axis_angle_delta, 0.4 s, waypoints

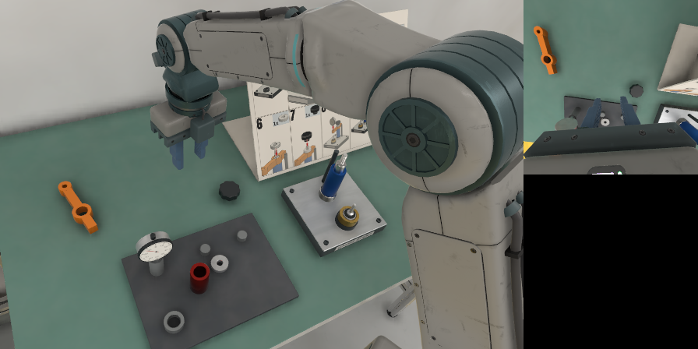R 593 -122 1007, 0 0 -100, -22 -98 0, 34. Base. Camera 280 222 1537, 28 -58 -77, -80 -58 15

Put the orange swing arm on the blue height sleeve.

position: 10.3 9.7 -4.6; rotation: 0.16 -0.98 0.10 0.3
base: 0.0 0.0 0.0
